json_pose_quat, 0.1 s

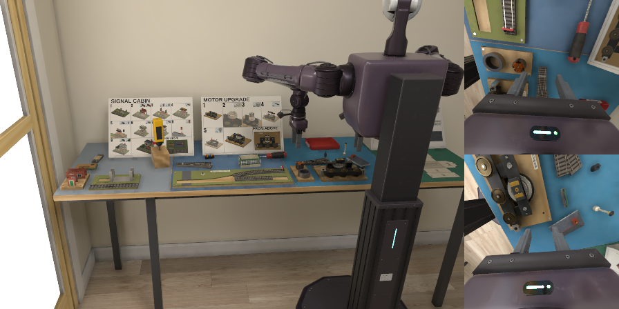R 348 -53 117, 0 0 -100, 99 -17 0, 43. L 418 220 115, -1 0 -100, 100 4 -1, 59. Base. Camera -1256 697 792, 91 -10 -40, -10 -100 1
{"right": {"position": [0.348, -0.053, 0.117], "rotation": [0.001, 0.763, 0.646, 0.000], "gripper": 0.043}, "left": {"position": [0.418, 0.220, 0.115], "rotation": [0.002, -0.694, -0.720, 0.004], "gripper": 0.059}, "base": [0.000, 0.000, 0.000]}

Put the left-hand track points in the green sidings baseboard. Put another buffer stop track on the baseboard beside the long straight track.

{"right": {"position": [0.339, -0.106, 0.118], "rotation": [0.001, 0.752, 0.659, 0.000], "gripper": 0.046}, "left": {"position": [0.428, 0.169, 0.114], "rotation": [0.000, -0.694, -0.720, 0.005]}}
